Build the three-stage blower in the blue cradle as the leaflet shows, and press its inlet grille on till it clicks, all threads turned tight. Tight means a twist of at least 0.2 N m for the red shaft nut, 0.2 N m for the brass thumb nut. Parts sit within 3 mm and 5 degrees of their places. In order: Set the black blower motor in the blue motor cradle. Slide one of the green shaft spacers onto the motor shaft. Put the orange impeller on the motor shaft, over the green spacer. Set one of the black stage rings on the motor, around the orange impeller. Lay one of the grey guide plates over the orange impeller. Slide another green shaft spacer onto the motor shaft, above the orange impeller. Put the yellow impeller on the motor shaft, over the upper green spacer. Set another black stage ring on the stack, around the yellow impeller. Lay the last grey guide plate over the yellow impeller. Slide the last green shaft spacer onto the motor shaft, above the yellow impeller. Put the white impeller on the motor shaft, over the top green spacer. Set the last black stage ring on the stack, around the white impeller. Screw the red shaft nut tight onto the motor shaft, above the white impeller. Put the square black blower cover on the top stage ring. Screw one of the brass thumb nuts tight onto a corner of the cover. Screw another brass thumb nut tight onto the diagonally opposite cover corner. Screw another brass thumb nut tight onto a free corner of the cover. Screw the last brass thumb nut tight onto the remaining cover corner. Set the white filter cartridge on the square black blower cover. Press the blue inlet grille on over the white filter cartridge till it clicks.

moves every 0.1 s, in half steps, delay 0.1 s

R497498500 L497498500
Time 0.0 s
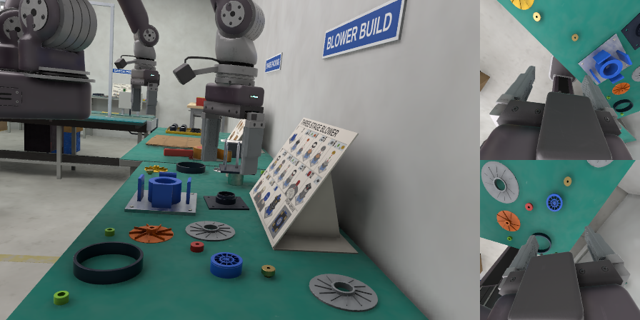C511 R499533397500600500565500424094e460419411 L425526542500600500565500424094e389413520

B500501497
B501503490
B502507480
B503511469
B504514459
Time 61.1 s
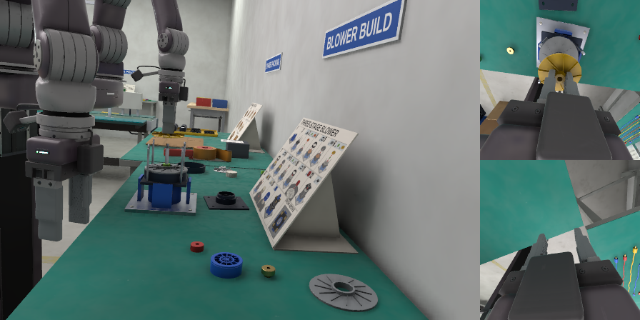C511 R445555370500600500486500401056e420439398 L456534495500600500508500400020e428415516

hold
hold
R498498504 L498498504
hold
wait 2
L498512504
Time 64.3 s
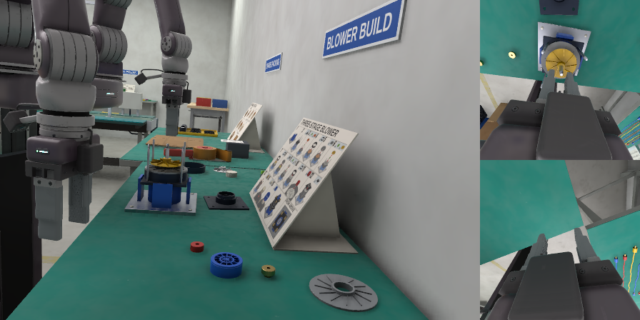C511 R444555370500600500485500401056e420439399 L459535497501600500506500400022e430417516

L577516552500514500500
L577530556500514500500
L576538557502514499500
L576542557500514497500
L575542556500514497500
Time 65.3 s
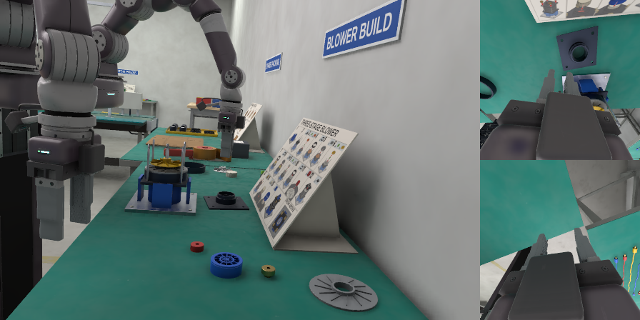C511 R445555370500600500486500401056e420439399 L495552522499600500483500401022e456436529

hold
hold
hold
L500500503 B500499503
B501496510
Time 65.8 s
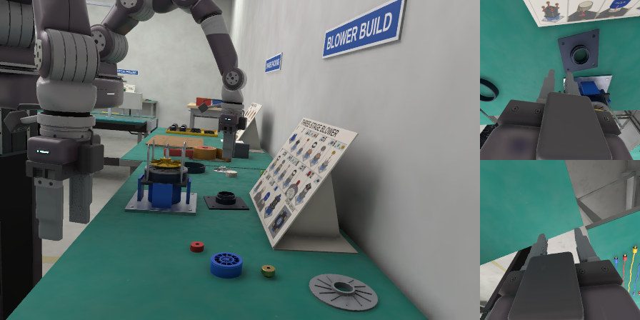C511 R445555370500600500486500401056e420439399 L496552523500600500482500402022e457437529

B502492521
B503488532
B505484543
B506481551
B507478560
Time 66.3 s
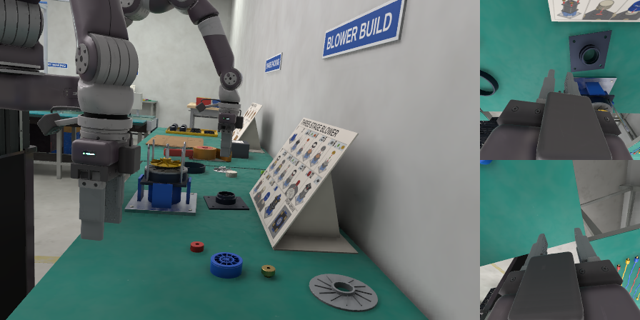C511 R459555373500600500497500400056e430439399 L493553531500600500494500400022e455437532

B508476567
B509474573
B509472576
B509471579
B509472578
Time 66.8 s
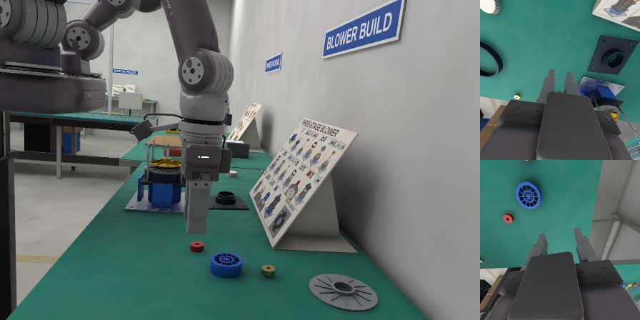C511 R492555387500600500523500403056e455439403 L483553548500600500520500402022e445437539

B509472578
B509473574
B508475570
B507476565
B506479556
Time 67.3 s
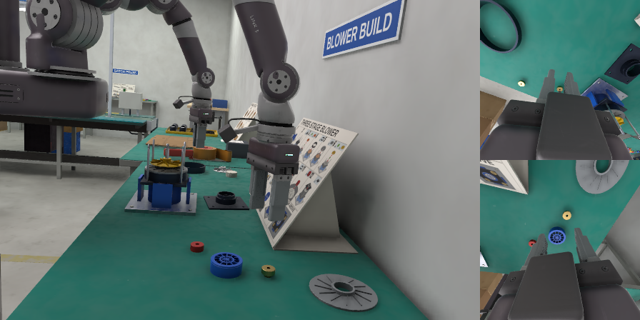C511 R521555409500600500549500413056e482439416 L467553562500600500546500411022e434437543

R496496501 B506482548
B504486538
B503490528
B502494517
hold
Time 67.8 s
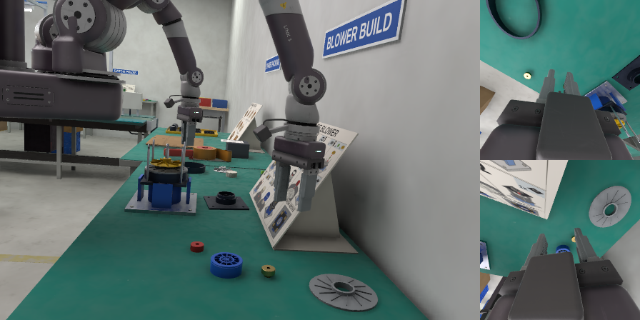C511 R533555425500600500562500421056e495439426 L458553567500600500559500419022e426437544

hold
R512504480500504500500 L502504519500502500500 B500500500
R532512457500508500500 L508512539500504500500
R550520435500514500500 L516520559500506500500
R560524422499516498500 L520524571500508500500
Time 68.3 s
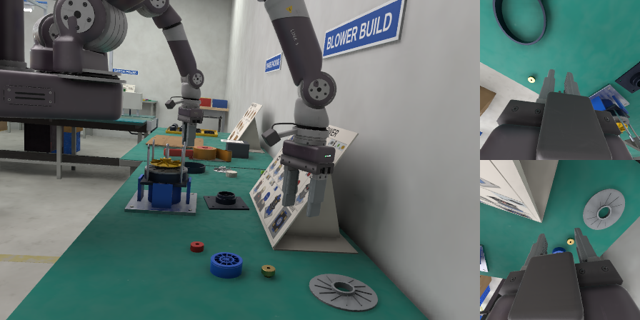C511 R538557419500600500559500419056e497442424 L459554573499600500558500419022e426440546

R564524416499516498500 L521526578502508499500
R559522417499516498500 L517526576500508497500
R548518434499514498500 L512520560500508497500
R534512453499510498500 L509512544
R517506474 L503506523
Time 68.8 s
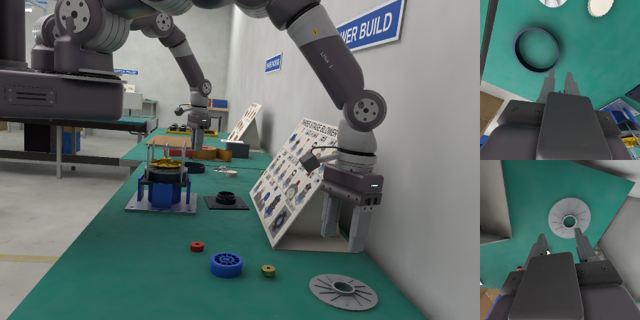C511 R553563399499600501547501412056e503458412 L464561591500600499552499415022e428454556

L499500508
hold
R498496501499502498500
L497500500
hold
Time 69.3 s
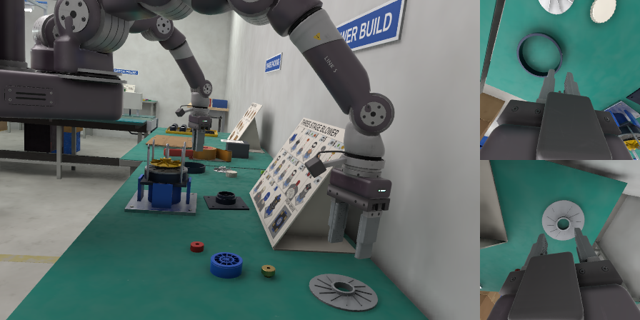C511 R555564397500600500545500411056e504461410 L465562593500600500552500414022e428456558

L497502500
L499520498
L500542497
L502556499
L500560500
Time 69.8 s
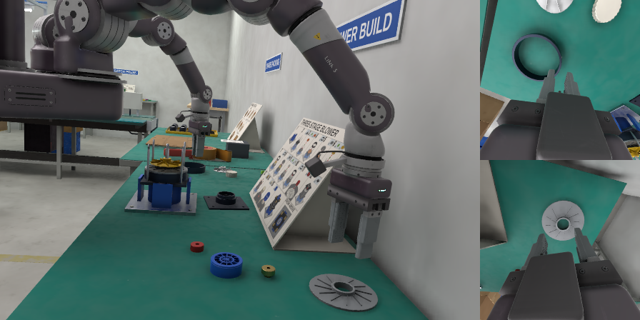C511 R555564397500600500545500411056e504461410 L465568593500600500552500414022e429460558

L500550500
L498538501
L497524500
L497512500
hold
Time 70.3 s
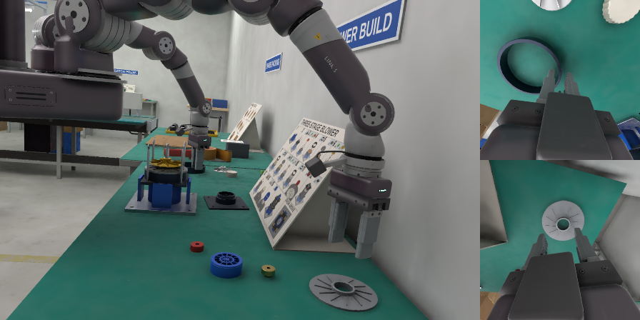C511 R555564397500600500545500411056e504461410 L465579593500600500552500414022e430471559

hold
L497498500500502500478
hold
L498498501500500500500
hold
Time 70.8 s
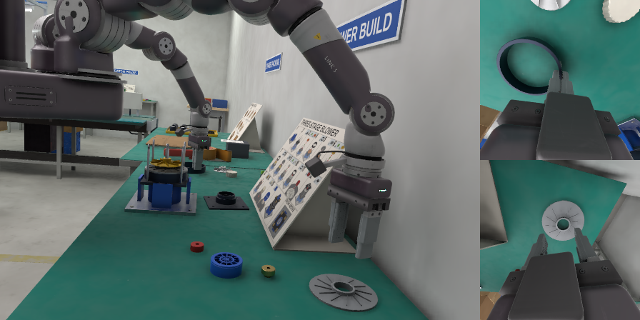C511 R555564397500600500545500411056e504461410 L465580593500600500551500414005e430471559

hold
hold
L495476494500498500500
L498454484500494500500
L499442460500486500500
L499442434500480500500
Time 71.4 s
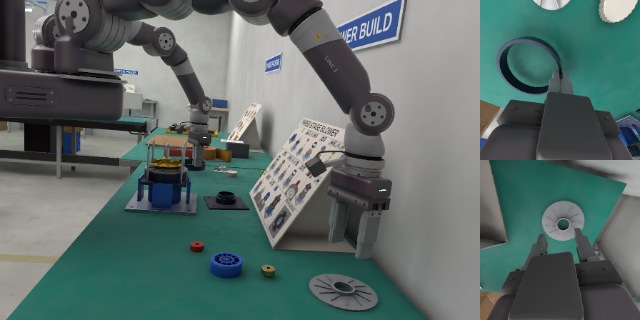C511 R555564397500600500545500411056e504461410 L465575591500600500553500415005e430466558

L501442418498474501500
L502444412498470501500
L500448410498470501500
L501448408497470500500
L501448408497470500500
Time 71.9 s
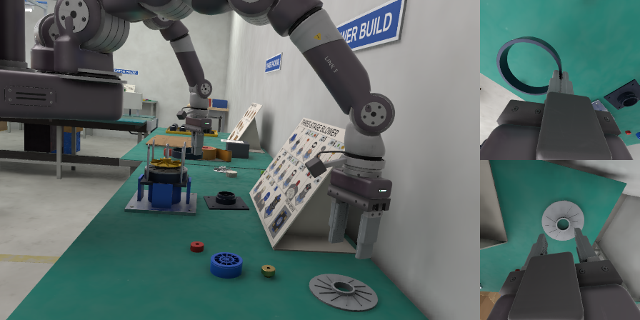C511 R555564397500600500545500411056e504461410 L466560571500600501572501431005e432447546

L501446408498468501500
L501446408498468501500
L501448408497470500500
L501448408497470500500
L500448410498470501500
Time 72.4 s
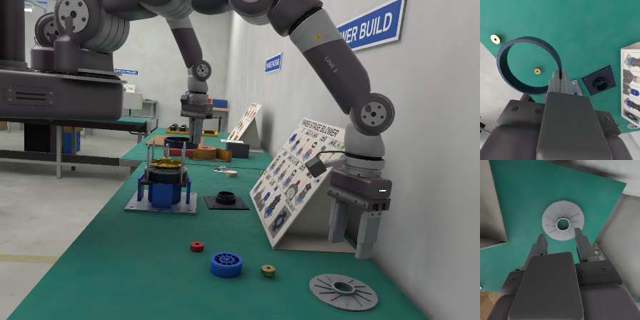C511 R555564397500600500545500411056e504461410 L467546546500600501589500454005e430431529

L502450406498468501500
L503456403497468500500
L501464402497468500500
L500470400497466500500
L502478399497466500500
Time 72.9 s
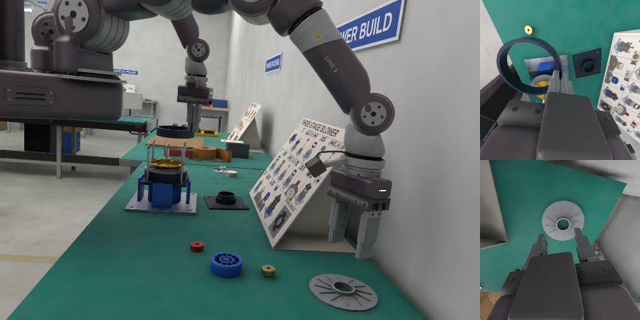C511 R555564397500600500545500411056e504461410 L468535521500600501598500482005e425422513

L500488403497468500500
L501494420498474501500
L499496444498482501500
L498496471497490500500
hold
